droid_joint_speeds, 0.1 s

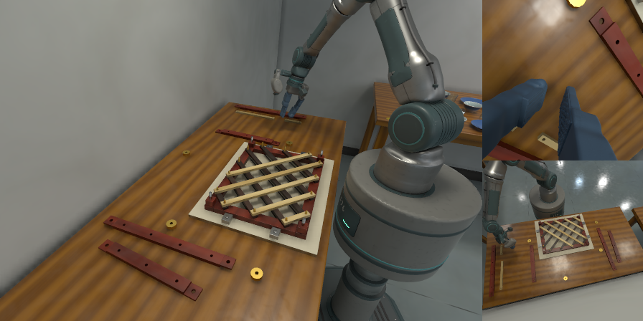R joints 67 35 104 21 39 1, 296 -494 87, 23 3 -97, 97 8 23, 20. Torso joints 202. Base. Camera 522 604 576, -3 -83 -56, -100 2 2

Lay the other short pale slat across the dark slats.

[0.15, 0.39, -0.63, -0.36, 0.08, 1.26, 0.77, 0.000, 0.000, 0.000, 0.00]
